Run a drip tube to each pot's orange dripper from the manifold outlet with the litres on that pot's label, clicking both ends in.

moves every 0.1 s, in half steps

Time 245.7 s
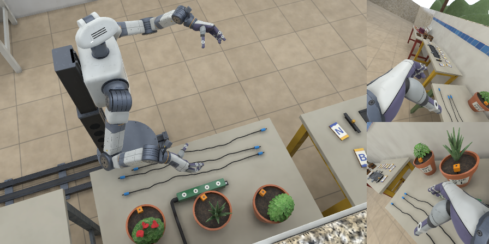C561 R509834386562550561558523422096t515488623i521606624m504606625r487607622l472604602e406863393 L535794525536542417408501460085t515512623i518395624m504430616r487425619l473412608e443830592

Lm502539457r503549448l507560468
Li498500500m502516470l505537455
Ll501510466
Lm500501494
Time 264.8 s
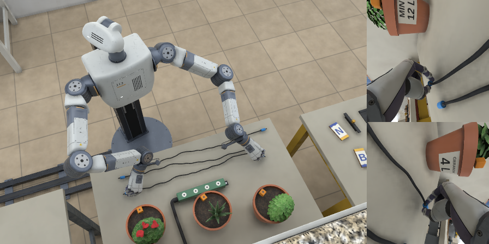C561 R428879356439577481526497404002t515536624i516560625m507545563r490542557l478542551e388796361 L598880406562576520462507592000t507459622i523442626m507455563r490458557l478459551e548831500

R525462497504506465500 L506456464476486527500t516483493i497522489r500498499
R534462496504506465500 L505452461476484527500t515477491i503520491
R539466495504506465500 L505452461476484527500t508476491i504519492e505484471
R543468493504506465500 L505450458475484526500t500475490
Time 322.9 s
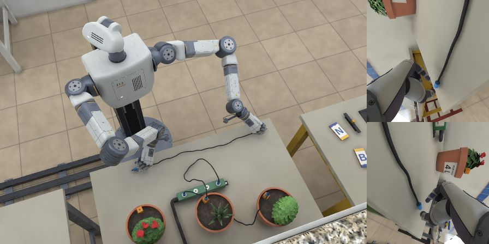C561 R436880390427564476531500405013t515527624i516566625m506543574r490540566l478539559e425795375 L605880446573565524469500595013t515472624i515434625m507456574r490460566l479461560e551810531

R491530498t500505499i500494498l500500499 L511532506t500494499i500504499m500501499r500500499l500500499e500510490
R494522498t500498500i499500500l501500500 L506522502t500501500i500500501m500501500r500500501l501500500
R498516499t500499500 L502516501r500500501l501500500
R498510499i500503501 L502508501r500500501l500500501
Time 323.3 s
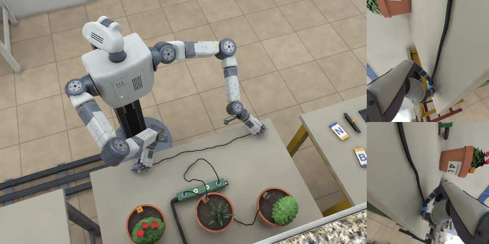C561 R436884390427564476531500405013t515527624i515565625m506543574r490540566l479539559e426798375 L606884447573564524468500595012t515472624i516434626m507457574r490460567l479461560e551812530

R500504500i500501500
L500502500r500500499
hold
Rt500504500i500496500 Lt500495500i500506499
hold
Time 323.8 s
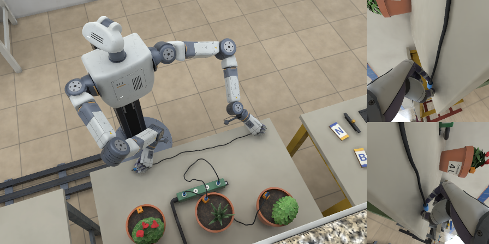C561 R436885390427564476531500405012t515528624i515566625m506544574r490540566l479539559e426799375 L606885447573564524468500595011t515472624i515435626m507457574r490460566l479461560e551812530

Ri500495500 Li500506500
Rt500503501i501494500 Lt500496500i500504500
Ri501494500 Lt500496500i500505500
Rt500504500i501493499 Lt500498500i500502500
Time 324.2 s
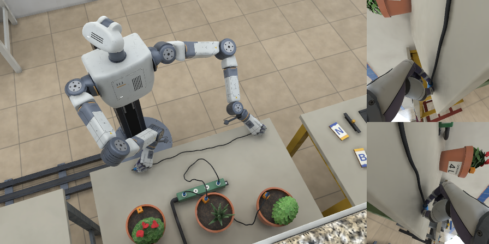C561 R436885390427564476531500405006t515532625i515562626m506543574r490540566l479539559e426798375 L606885447573564524469500595004t515467625i515440626m507457574r490460566l479461560e551812530

R500502500500500500500t500506500i501492500 Lt501496499i501506498l500500499
Rt500502499i500497499 Lt501491497i502511496m500500497r500500497l500500497
Rt501507498i502492497m500500499r500500499 Lt501490497i502512496l501500497
Rt502513495i503486494m501500497r500500497l500500498 Lt501494498i501506498m500500497r500500497
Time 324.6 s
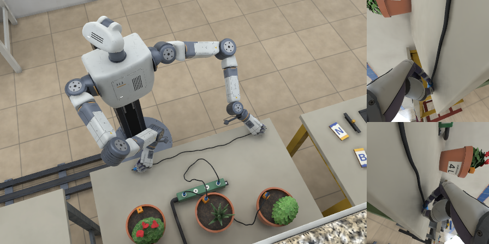C561 R436885390427564476531500405003t515534624i516559626m506544573r490540565l479539559e426799376 L606885447573564524469500595003t515466624i516441625m507457571r490460563l479461557e551812530

Rt502517494i503482493 Lm500500497r500500497l501499497
Rt502515495m500500497r500500497l501500497 Lm500500497
Rt502515495m500500497r500500497 Lm500500497r500500497l500500498
Rm500500497r500500497l501501498 Lm500500497r500499497l500500498
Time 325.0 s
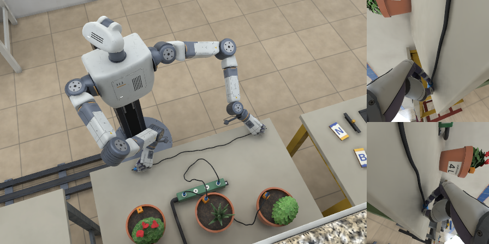C561 R436885390427564476531500405002t515535624i516559626m506544570r490540562l479539556e426799376 L606885447573564524468500595003t515467624i516441625m507457568r490460560l479460555e551812530

Rm500500497r500500497l500500498
Lm500499497l500499498
Rm500500497r500501497l500500498
Rt502518494i504480492m500500497l500501498 L500500497t501492498i501508498r499499499l500499499
R500498497500502497500t502521492i504476490m500500497 L499496494498498503500t501491497i502509497m500500499
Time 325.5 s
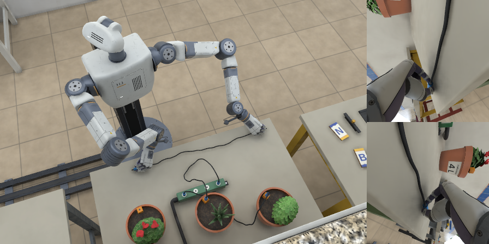C561 R435884390427564476531500405002t515535624i517559626m507544565r490541558l479540553e426799376 L606885447573564524468500595004t515467624i516441625m507456565r490458558l478459552e551812530

R502494494499504492500t502522492m500501497r499501499l500501499 L501490488492496507500t501490497i502510497m500500499r500499499l500499499
R503488487501506483500t503522492r499501499l500501499 L499478479489492511500m500499498r500499499
R505480478499508476500i501477489 L496470469483488515500r500499499
R504468470496512469500t506519493i499480491r500501499l500501499 L487462459478484521500
